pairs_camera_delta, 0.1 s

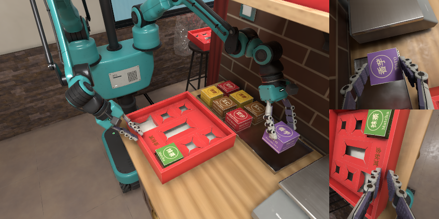R -108 91 810, 58 54 61, -71 70 5, 16. L 389 66 714, 28 94 18, -89 33 -31, 71. Camera 673, -5 -75 -66

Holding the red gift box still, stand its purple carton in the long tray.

R: position x=+0 y=+1 z=+0 rotation rx=+0.2 ry=+0.2 rz=-0.1 grip=-3 | L: position x=-1 y=+8 z=+6 rotation rx=-0.3 ry=+0.4 rz=-0.4 grip=-9
